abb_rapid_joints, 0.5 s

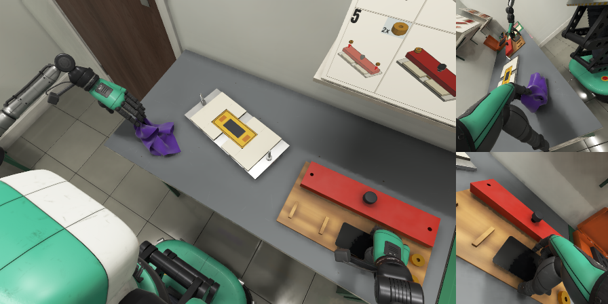R joints 42 108 -49 116 82 -30 22, 471 -451 22, 1 0 -100, 100 2 1, 50, tips 15 2 125, 15 90 126, 6 44 71, -10 40 63, -21 39 57. L joints 39 81 -18 98 118 -84 -74, 455 368 81, 4 -1 -100, -8 100 -1, 96, tips 15 12 123, 22 -106 124, 4 -106 125, -13 -107 122, -28 -105 102. Torso joints 151. Base. Camera 250 -245 783, 33 31 -89, 52 -85 -10
T_ROB_R: MoveAbsJ [42.3,107.9,-48.7,115.5,82.1,-29.8,22.0], vmax, fine, tool0;
T_ROB_R: g_MoveTo 49.7;
T_ROB_R: Set_thumb [15.4,2.3,125.0];
T_ROB_R: Set_index [14.7,90.0,125.9];
T_ROB_R: Set_middle [6.5,44.0,70.5];
T_ROB_R: Set_ring [-10.1,40.1,63.2];
T_ROB_R: Set_little [-21.0,39.0,56.5];
T_ROB_L: MoveAbsJ [38.7,81.1,-18.5,98.3,118.2,-84.4,-74.4], vmax, fine, tool0;
T_ROB_L: g_MoveTo 96.0;
T_ROB_L: Set_thumb [14.9,12.4,122.9];
T_ROB_L: Set_index [21.7,-105.7,124.2];
T_ROB_L: Set_middle [4.3,-105.9,125.5];
T_ROB_L: Set_ring [-12.8,-107.3,121.7];
T_ROB_L: Set_little [-27.8,-104.7,101.8];
Set_torso [150.6];
Set_base [0.0,0.0,0.0];

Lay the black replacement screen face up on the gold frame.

T_ROB_R: MoveAbsJ [42.2,107.6,-48.3,115.2,82.7,-30.8,21.4], vmax, fine, tool0;
T_ROB_R: g_MoveTo 47.3;
T_ROB_R: Set_thumb [14.5,4.0,124.8];
T_ROB_R: Set_index [15.0,88.8,125.5];
T_ROB_R: Set_middle [6.5,44.1,67.0];
T_ROB_R: Set_ring [-10.0,41.3,59.7];
T_ROB_R: Set_little [-20.7,40.1,54.3];
T_ROB_L: MoveAbsJ [38.9,80.9,-18.5,98.3,118.0,-84.5,-74.2], vmax, fine, tool0;
T_ROB_L: g_MoveTo 95.7;
T_ROB_L: Set_thumb [14.8,12.7,123.5];
T_ROB_L: Set_index [21.6,-105.7,124.3];
T_ROB_L: Set_middle [4.4,-106.2,125.5];
T_ROB_L: Set_ring [-12.7,-107.2,121.7];
T_ROB_L: Set_little [-27.7,-104.7,101.8];
